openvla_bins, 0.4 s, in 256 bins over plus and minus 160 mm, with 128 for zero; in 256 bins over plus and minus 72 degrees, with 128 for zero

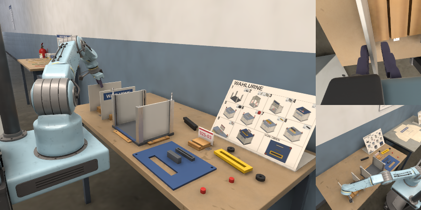R -371 -129 1449, 22 86 46, 60 26 -76, 22. Camera 1297, 1 -95 -31

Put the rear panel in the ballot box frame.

128 129 128 127 128 128 0
